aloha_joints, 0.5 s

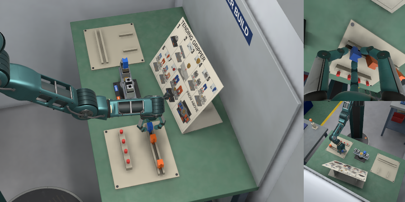R joints 26 40 42 40 -84 84, 558 -158 56, 0 0 -100, -44 -90 0, 37, tips 0 -27 152, 23 13 153, -24 14 152. Torso joints 820. Base. Camera -92 -925 1548, 39 46 -80, 78 -63 2
[0.460, 0.697, 0.726, 0.704, -1.465, 1.471, 0.25, 0.000, -0.027, 0.152, 0.023, 0.013, 0.153, -0.024, 0.014, 0.152, 0.820, 0.000, 0.000, 0.000]

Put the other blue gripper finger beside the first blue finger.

[0.460, 0.697, 0.726, 0.704, -1.465, 1.470, 0.18, 0.000, -0.023, 0.152, 0.018, 0.010, 0.153, -0.020, 0.012, 0.152, 0.820, 0.000, 0.000, 0.000]
